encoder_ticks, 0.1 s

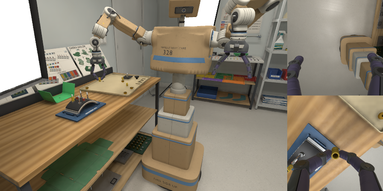R joints -37 137 17 100 -52 29 4, 380 -452 175, 0 0 -100, -64 77 0, 10, tips 0 -13 145, 0 13 146. L joints 144 35 -134 100 -75 39 -126, 389 332 285, 0 0 -100, 0 -100 0, 126, tips 0 75 146, 0 -74 147. Torso joints 500. Base. Camera 1223 295 485, -83 -41 -38, -44 90 -2
1622,3608,2237,3187,1458,2376,2094,10,0,-13,145,0,13,146,3683,2445,527,3188,1199,2487,616,126,0,75,146,0,-74,147,500,0,0,2048

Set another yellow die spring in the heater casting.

1619,3610,2238,3184,1458,2378,2094,0,0,-1,140,0,-4,139,3681,2444,527,3185,1199,2488,615,126,0,75,146,0,-74,147,500,4,0,2048
